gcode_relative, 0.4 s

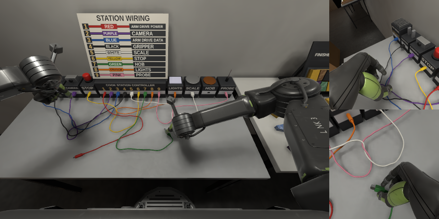R 408 -23 858, 12 55 -82, 51 -74 -43, 4, tips 15 33 124, 16 61 125, 6 43 74, -10 40 66, -21 39 60. L 476 415 1029, 35 -4 -94, -7 -100 2, 15, tips 14 -25 124, 15 -68 126, 6 -43 74, -10 -40 66, -21 -40 59. Base. Head 0 51. Camera 99 2 1412, 62 0 -78, 0 -100 0

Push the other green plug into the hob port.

T1 G91 G1 X3.8 Y-1.1 Z-11.5 A7.3 B3.9 C-1.3 S4.7
T2 G91 G1 X0.0 Y0.0 Z0.0 A0.0 B0.0 C0.0 S15.6
